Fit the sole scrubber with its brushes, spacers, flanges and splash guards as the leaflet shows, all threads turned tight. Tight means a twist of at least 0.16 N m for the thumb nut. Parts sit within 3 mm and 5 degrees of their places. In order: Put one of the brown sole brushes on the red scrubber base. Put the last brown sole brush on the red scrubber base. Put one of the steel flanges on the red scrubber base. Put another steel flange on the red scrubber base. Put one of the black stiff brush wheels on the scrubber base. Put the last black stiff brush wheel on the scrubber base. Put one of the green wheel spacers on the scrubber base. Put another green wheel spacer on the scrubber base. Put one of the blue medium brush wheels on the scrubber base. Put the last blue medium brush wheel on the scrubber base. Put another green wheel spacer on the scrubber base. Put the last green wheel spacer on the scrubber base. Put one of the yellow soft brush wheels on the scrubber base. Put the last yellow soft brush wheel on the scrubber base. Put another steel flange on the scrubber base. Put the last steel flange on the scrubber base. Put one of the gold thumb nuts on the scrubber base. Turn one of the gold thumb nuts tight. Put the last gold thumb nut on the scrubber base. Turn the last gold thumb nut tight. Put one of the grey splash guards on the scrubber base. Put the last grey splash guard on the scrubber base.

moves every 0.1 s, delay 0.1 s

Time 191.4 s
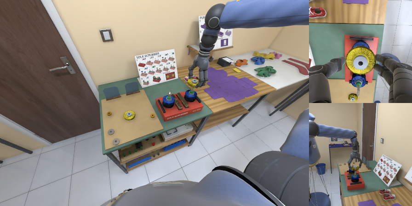C548 R572615403499600499532500405081t500447677i515549678m485550678e651505332 E488547

R499505499
hold
hold
hold
R500500499
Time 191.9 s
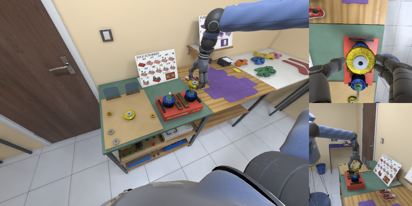C548 R572618403500600499532500405081t500447677i515549678m485550678e652507332 E488547

R500502499
R499503499
R499504499
R499504499
R499504498
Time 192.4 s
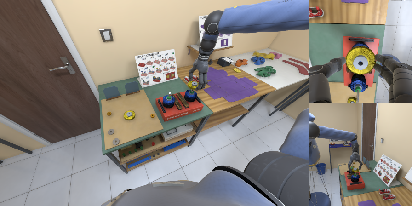C548 R573620403500600499532499405081t500447677i515549678m485550678e652508333 E488547

R499503498
R499504499
R499504499
R499504499
R499504499
